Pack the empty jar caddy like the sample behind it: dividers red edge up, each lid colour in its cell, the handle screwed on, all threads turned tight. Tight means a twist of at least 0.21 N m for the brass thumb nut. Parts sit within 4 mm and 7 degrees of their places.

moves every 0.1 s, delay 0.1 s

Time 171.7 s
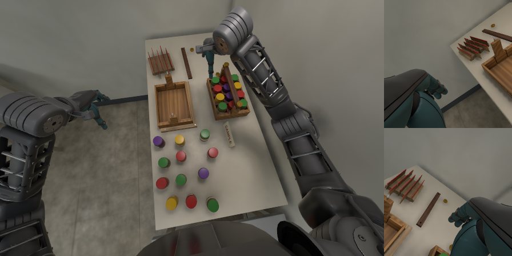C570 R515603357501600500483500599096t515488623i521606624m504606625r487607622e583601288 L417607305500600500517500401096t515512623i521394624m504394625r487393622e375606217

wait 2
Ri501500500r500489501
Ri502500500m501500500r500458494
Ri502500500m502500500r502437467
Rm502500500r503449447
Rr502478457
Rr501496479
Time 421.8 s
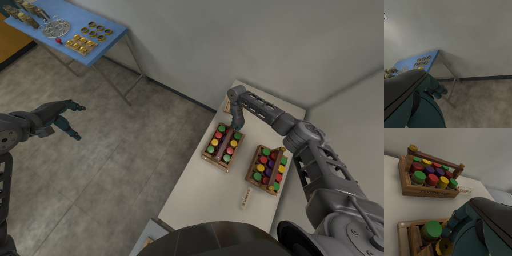C569 R572690332500600500529500404029t515525624i524569625m507569626r490540566e601608286 L400606300500600500518500402096t515512623i521394624m504394625r487393622e374600201

Rt501500500i500495500m500494500
Rt501499500i500495500m500494500
R501500500500502500500i500495500m500499499
R500499501500506500500t500503500i500499500m500498499
R500499501500512500500t501512498i499498499m499495498r500500499
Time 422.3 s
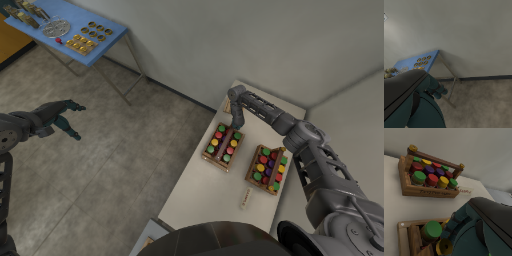C569 R573690332500600500528500404023t515525625i524563626m507562626r490540566e601608286 L400606300500600500518500402096t515512623i521394624m504394625r487393622e374600202

R500500501500522501500t502519495i499494498m499491497r500500497
R500500500500532501500t502515496m499492497
R500500500500544500500t502515496i499492498m500491497r500500497
R500500500499553500500t502516495i499491497m500490496r500500497
R500500500499556501500t502518495i499490497m500489496e529503476
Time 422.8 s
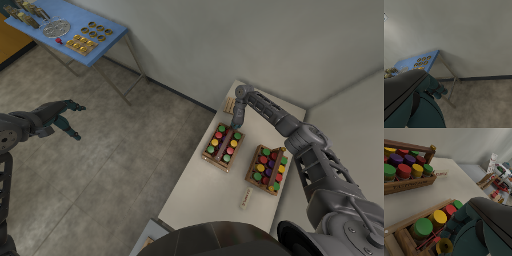C569 R572690332500600500480500402019t514528624i524563625m506562626r490540563e604610282 L400606300500600500518500402096t515512623i521394624m504394625r487393622e374600201

R500500500500556501500t503521494i498490497m499488495r500501497
R501500500500557500500r500501497
R501500500500557500500
R501500500500557501500r500501498e536492461
R501500500500554501500
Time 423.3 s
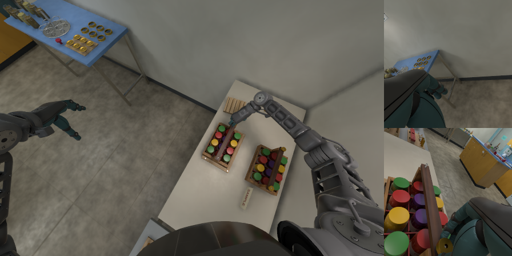C569 R572690332501600500405501468019t514528624i523563625m506561626r490541558e621611266 L400606300500600500518500402096t515512623i521394624m504394625r487393622e374600201

R500500500500547501500e527484474
R500500500500541500500i499489496r500501499
R501500500500538500500
R500500499500535500500t501519494m500489496e509495484
R500500499500533500500t501517495i498491497m500491496e502509479
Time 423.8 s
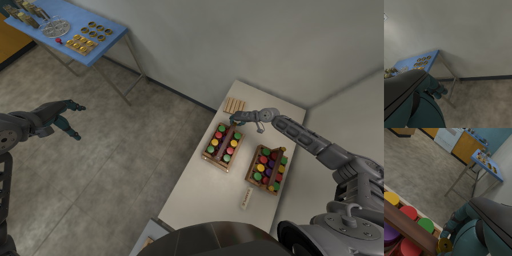C569 R572690333501600500417501555018t515529625i524563625m506561626r490543556e635603252 L400606300500600500518500402096t515512623i521394624m504394625r487393622e374600201

R499500499500532501500e495523472
R499500499500535500500t502519494i498490497m499489495e488532468
R500500500500539500500t502521493
R500500500500541500500
R500500500500547500500
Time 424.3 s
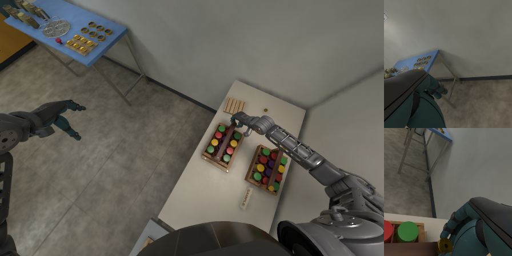C569 R572690332500600500460500591019t514528624i524563625m506561626r490543556e631615240 L400606300500600500518500402096t515512623i521394624m504394625r487393622e374600201

R500500500500554500500
R500500500500557499500
R501500500499558499500
R501500500499558500500e432528513
R500500500499555500500
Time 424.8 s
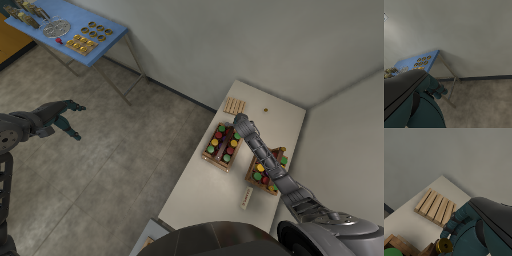C569 R571690333499600500551500586018t514528624i524562625m506561625r490543556e602639230 L400606300500600500518500402096t515512623i521394624m504394625r487393622e374600201

R499499500499536499500
R499499500499514499500
hold
hold
R499499500500497500500t503517495i498492497m500492497
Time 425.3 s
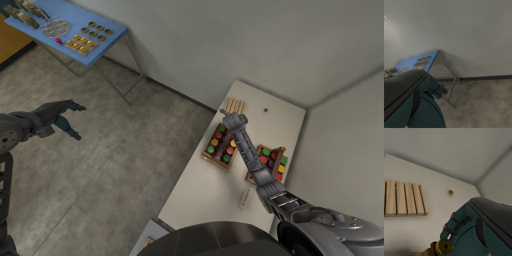C569 R571690333500600500588500548018t514528624i524562625m506561625r490543556e584643236 L400606300500600500518500402096t515512623i521394624m504394625r487393622e374600201

R499499500500493500500t501507499i499497499m500497499
R499500500500484500500t500499500i500501500m500501500
R499500500500475500500t499497500i500502500m500503500
R500500500500462500500t499495500i500504500m500505500e544488487
R500500501500452500500i500505500m500508500r500498504
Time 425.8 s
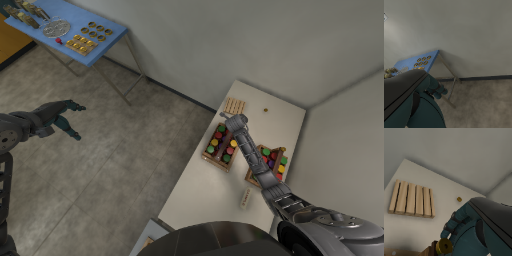C569 R571690333500600500575500566023t515526625i524564626m506563626r490543556e591642233 L400606300500600500518500402096t515512623i521394624m504394625r487393622e374600201

R500500500500448500500t500499500i500504500m500507499r500497506e562471494
R499500500501447501500t501501500i500502500m500503500r500497507
R499500500501447501500r500499506
R500500500500448501500t501501500m500499500
R501499501500455501500
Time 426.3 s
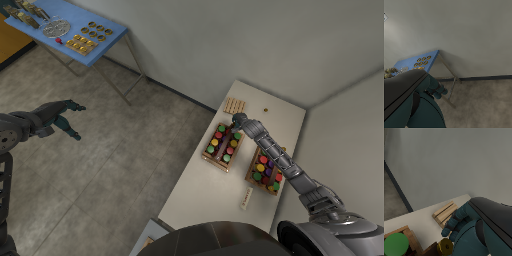C569 R571691332501600500492500600031t515524625i524569625m506570626r490540564e621626233 L400606300500600500518500402096t515512623i521394624m504394625r487393622e374600201

R501499501500462501500
R500500500500465501500
R501500501500467501500e510473528
R503500501500468500500r500500501
R502500501500468500500
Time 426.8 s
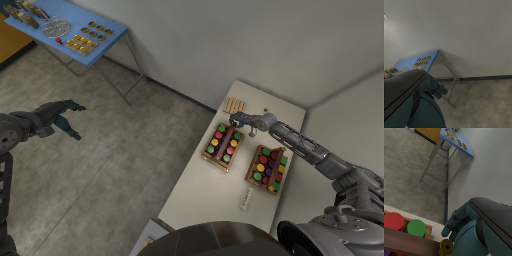C569 R571691332500600500428500569030t515524625i524569625m506569625r490540565e635606248 L400606300500600500518500402096t515512623i521394624m504394625r487393622e374600201

R500500500500464500500
R498499500500459501500
R499499501500454501500
R499500501501450500500
R499500500501448500500
